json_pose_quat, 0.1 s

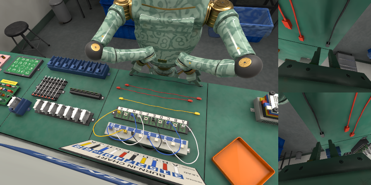R 233 -190 59, 1 -57 -82, 100 -1 2, 26. L 238 248 51, 1 58 -82, -100 -1 -1, 26. Base. Camera 812 88 818, -47 -21 -86, -26 96 -9
{"right": {"position": [0.233, -0.190, 0.059], "rotation": [0.216, 0.683, 0.668, -0.204], "gripper": 0.026}, "left": {"position": [0.238, 0.248, 0.051], "rotation": [0.218, -0.679, 0.669, 0.211], "gripper": 0.026}, "base": [0.000, 0.000, 0.000]}

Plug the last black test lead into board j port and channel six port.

{"right": {"position": [0.226, -0.194, 0.046], "rotation": [0.216, 0.675, 0.673, -0.214]}, "left": {"position": [0.227, 0.255, 0.045], "rotation": [0.217, -0.675, 0.672, 0.216]}}
